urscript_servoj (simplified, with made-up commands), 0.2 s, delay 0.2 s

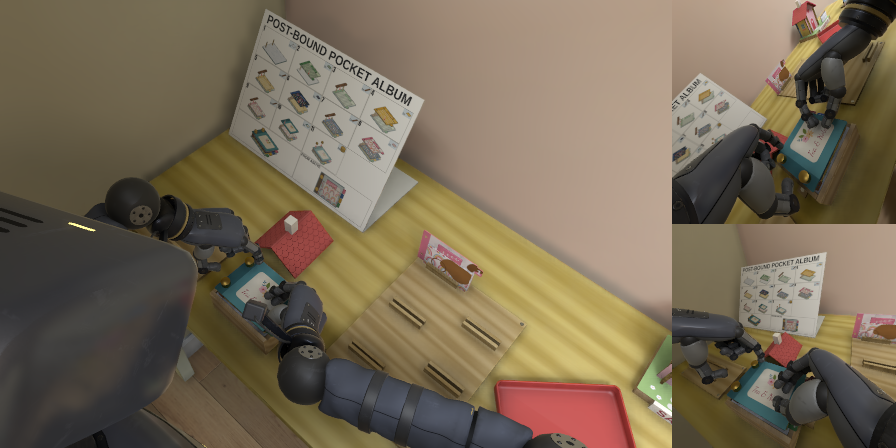R joints 47 24 -97 114 -9 -60 133, 406 103 89, 8 70 -71, 100 -9 1, 9, tips 15 35 124, 23 58 126, 7 59 126, -10 40 66, -21 39 60. L joints 1 29 -7 120 47 -77 -22, 436 195 97, 2 -3 -100, -70 71 -4, 31, tips 16 -23 107, 15 -93 125, 7 -44 74, -10 -40 66, -22 -39 59. Torso joints 767. Base. Camera 61 -177 896, 54 26 -80, 45 -89 2
right: servoj([0.8262, 0.4233, -1.6947, 1.9888, -0.1595, -1.0488, 2.3152])
right: rq_move(232)
right: set_thumb([0.015, 0.035, 0.124])
right: set_index([0.023, 0.058, 0.126])
right: set_middle([0.007, 0.059, 0.126])
right: set_ring([-0.010, 0.040, 0.066])
right: set_little([-0.021, 0.039, 0.060])
left: servoj([0.0199, 0.5126, -0.1289, 2.0989, 0.8258, -1.3526, -0.3773])
left: rq_move(173)
left: set_thumb([0.016, -0.023, 0.107])
left: set_index([0.015, -0.093, 0.125])
left: set_middle([0.007, -0.044, 0.074])
left: set_ring([-0.010, -0.040, 0.066])
left: set_little([-0.022, -0.039, 0.059])
set_torso([0.767])
set_base([0.000, 0.000, 0.0000])

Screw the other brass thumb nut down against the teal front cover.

right: servoj([0.8240, 0.4227, -1.6967, 1.9817, -0.1524, -1.0460, 2.3157])
right: rq_move(230)
right: set_index([0.023, 0.058, 0.125])
right: set_middle([0.006, 0.061, 0.127])
right: set_ring([-0.010, 0.040, 0.067])
left: servoj([0.0680, 0.4840, -0.1642, 2.0721, 0.7606, -1.3701, -0.3253])
left: rq_move(194)
left: set_thumb([0.016, -0.024, 0.107])
left: set_index([0.016, -0.077, 0.107])
left: set_middle([0.006, -0.044, 0.074])
left: set_ring([-0.010, -0.041, 0.066])
left: set_little([-0.021, -0.039, 0.058])
set_base([0.000, 0.000, -0.0005])
